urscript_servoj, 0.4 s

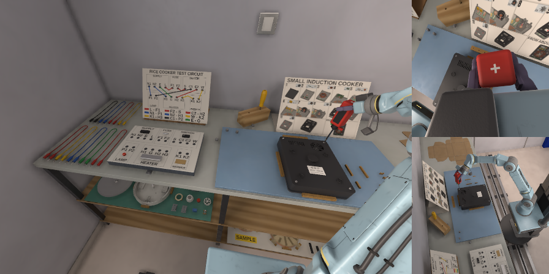R joints 42 34 11 74 32 69 -108, 658 -255 254, 68 43 -60, 53 -85 0, 41. Torso joints 403. Base. Camera 22 198 598, 74 12 -67, 16 -99 0
servoj([0.7384, 0.5933, 0.1926, 1.2950, 0.5570, 1.1984, -1.8800])
rq_move(108)
set_torso([0.403])
set_base([0.000, 0.000, 0.0000])

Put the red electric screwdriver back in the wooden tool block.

servoj([0.7387, 0.5921, 0.1921, 1.2789, 0.5365, 1.2193, -1.8801])
rq_move(142)
